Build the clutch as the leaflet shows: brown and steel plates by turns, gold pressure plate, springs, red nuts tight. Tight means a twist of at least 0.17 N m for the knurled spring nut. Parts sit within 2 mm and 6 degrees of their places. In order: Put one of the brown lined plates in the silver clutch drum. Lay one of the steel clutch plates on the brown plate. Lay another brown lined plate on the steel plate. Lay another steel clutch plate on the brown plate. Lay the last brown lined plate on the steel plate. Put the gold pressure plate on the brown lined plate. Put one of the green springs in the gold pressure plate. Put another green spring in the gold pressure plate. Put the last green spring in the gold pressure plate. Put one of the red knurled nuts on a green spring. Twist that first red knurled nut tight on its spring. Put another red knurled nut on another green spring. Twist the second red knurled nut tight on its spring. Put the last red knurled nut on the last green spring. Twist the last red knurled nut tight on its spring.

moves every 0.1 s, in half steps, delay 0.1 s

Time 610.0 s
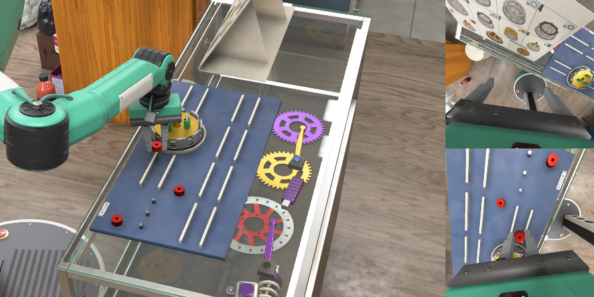C541 R470771574500600499402499478023e433696494 L485721698500600501500501400110e422678766

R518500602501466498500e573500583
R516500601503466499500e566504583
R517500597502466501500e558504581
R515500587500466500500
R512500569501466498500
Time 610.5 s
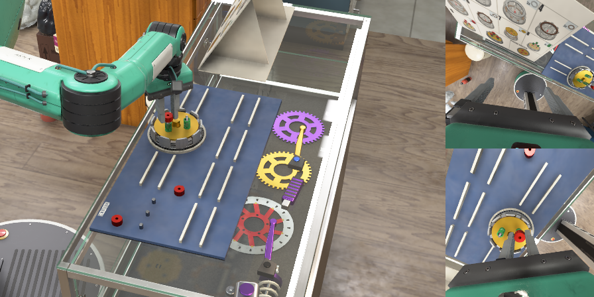C541 R475771601499600500415499448023e450696516 L485721698500600501500501400110e422678766

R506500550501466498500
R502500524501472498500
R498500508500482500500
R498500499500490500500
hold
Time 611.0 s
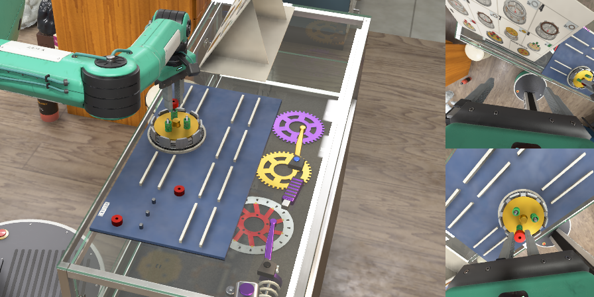C541 R476772610500600500430500429023e453697523 L485721698500600501500501400110e422678766

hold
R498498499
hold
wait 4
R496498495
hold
